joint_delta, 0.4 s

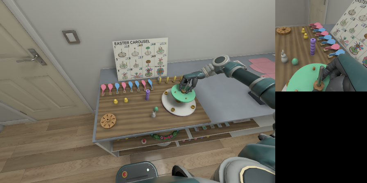R joints 69 73 -80 75 133 -76 -50, 471 -353 135, -37 31 -88, 64 77 0, 10, tips 16 28 124, 16 61 125, 7 45 62, -10 43 56, -22 42 51. Torso joints 754. Base. Camera 128 -17 619, 61 -9 -79, -15 -99 0

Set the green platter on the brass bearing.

R460448469429514508399490t502513496i502489496m500500500r500500500l501499500 T501 B500500500
